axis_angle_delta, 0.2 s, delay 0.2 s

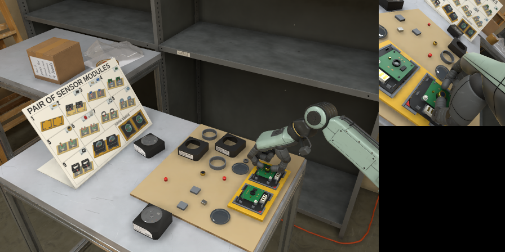R 500 -186 43, 0 0 -100, 99 -14 0, 9, tips 22 36 129, 24 77 131, 8 52 89, -13 48 80. Base. Camera 416 696 829, 30 -76 -58, -94 -34 -3

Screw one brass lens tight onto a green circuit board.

position: 0.2 0.0 0.0; rotation: 0.01 0.00 1.00 32.3; gripper: 0.9; index: 0.0 0.0 0.0; middle: 0.0 0.0 0.0; ring: 0.0 0.0 0.0
